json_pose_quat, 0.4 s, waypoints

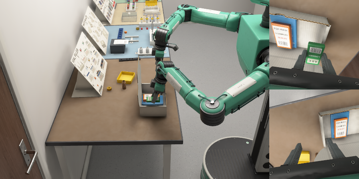R 622 -99 176, 14 -1 -99, 2 100 -1, 68. L 648 142 112, 31 -1 -95, 2 100 0, 39. Base. Camera 657 1409 1075, 6 -81 -58, -100 -4 -5
{"right": {"position": [0.622, -0.099, 0.176], "rotation": [0.071, 0.008, 0.997, -0.004], "gripper": 0.068}, "left": {"position": [0.648, 0.142, 0.112], "rotation": [0.157, 0.008, 0.988, -0.002], "gripper": 0.039}, "base": [0.000, 0.000, 0.000]}

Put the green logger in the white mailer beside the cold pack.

{"right": {"position": [0.621, -0.099, 0.176], "rotation": [0.071, 0.008, 0.997, -0.003]}, "left": {"position": [0.649, 0.111, 0.110], "rotation": [0.158, 0.009, 0.987, -0.004], "gripper": 0.034}}
